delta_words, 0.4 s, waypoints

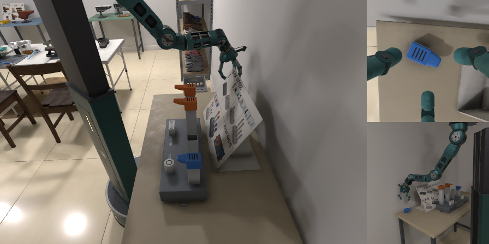R 252 526 1069, 29 95 -13, -42 1 -91, 69, tips 0 -43 152, 37 21 152, -37 21 152. Base. Camera 689, -3 62 78, 100 6 0

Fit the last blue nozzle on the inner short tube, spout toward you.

R down 103 away 1 ccw 2 open 1t500500500i500500500m500500500 B500500500
